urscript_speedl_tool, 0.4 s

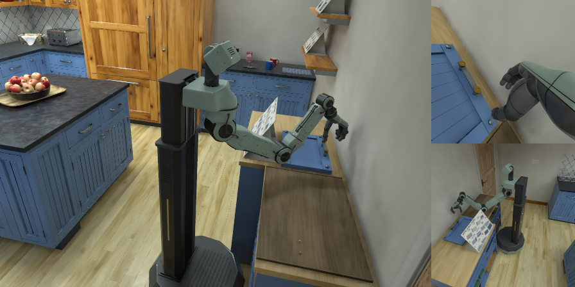R 697 724 1462, 0 100 -1, 96 0 27, 66, tips 19 13 148, 31 98 150, 8 99 150, -13 49 80. Base. Camera 912, 3 48 88, 100 -6 0

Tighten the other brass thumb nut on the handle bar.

speedl(in_tool([-0.031, -0.017, -0.041, -0.02, 0.00, -0.38]), a=5)
rq_move(108)
set_thumb([0.000, 0.000, 0.000])
set_index([0.000, 0.000, 0.000])
set_middle([0.000, 0.000, 0.000])
set_ring([0.000, 0.000, 0.000])
set_base([0.000, 0.000, 0.000])
